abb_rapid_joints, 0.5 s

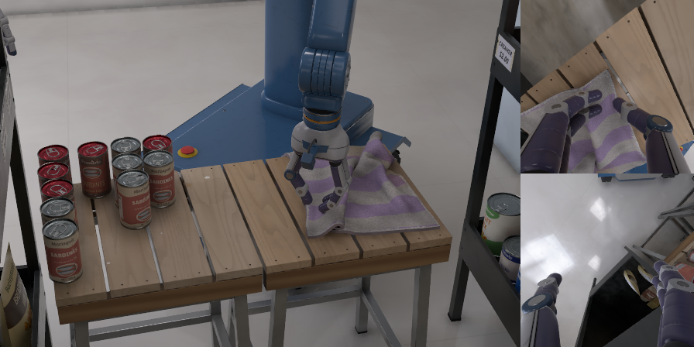R joints 115 0 64 0 -51 -90, 659 -225 682, 0 0 -100, 0 100 0, 126, tips 0 -75 146, 12 74 147, -12 74 147. L joints 103 29 66 -10 -35 82, 560 456 540, 0 -1 -100, 21 -98 1, 14, tips 0 16 146, 12 -15 147, -12 -15 146. Torso joints 530. Camera 1599 1037 1358, -70 -47 -54, -56 83 1
T_ROB_R: MoveAbsJ [115.3,0.0,63.6,0.0,-50.7,-90.0], vmax, fine, tool0;
T_ROB_R: g_MoveTo 126.1;
T_ROB_R: Set_thumb [0.0,-74.9,145.6];
T_ROB_R: Set_index [11.5,73.6,146.7];
T_ROB_R: Set_middle [-11.5,73.6,146.7];
T_ROB_L: MoveAbsJ [103.1,29.1,66.5,-9.8,-34.7,81.9], vmax, fine, tool0;
T_ROB_L: g_MoveTo 14.0;
T_ROB_L: Set_thumb [0.0,16.2,145.5];
T_ROB_L: Set_index [11.5,-15.4,146.7];
T_ROB_L: Set_middle [-11.5,-14.6,146.4];
Set_torso [529.9];

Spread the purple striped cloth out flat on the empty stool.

T_ROB_R: MoveAbsJ [114.8,-0.1,62.8,0.0,-51.2,-89.9], vmax, fine, tool0;
T_ROB_L: MoveAbsJ [91.9,26.1,52.4,-0.3,-37.0,75.1], vmax, fine, tool0;
T_ROB_L: Set_thumb [0.0,16.4,145.5];
T_ROB_L: Set_index [11.5,-15.4,147.0];
T_ROB_L: Set_middle [-11.5,-14.7,146.2];
